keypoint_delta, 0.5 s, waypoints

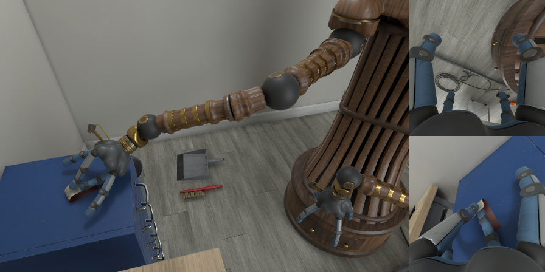R -396 687 526, -76 37 -53, 31 93 21, 0, tips 0 -7 182, 116 0 177, 0 11 183, -116 0 177. L 502 1074 638, -2 100 2, -6 -2 100, 195, tips 0 110 179, 110 0 179, 0 -110 179, -110 0 179. Camera 1502, -1 68 73, 100 1 0

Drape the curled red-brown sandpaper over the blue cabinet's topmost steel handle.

R496478496519554514526550519t500514493i500500499m500480489r500500499 L500500500500500500500500500
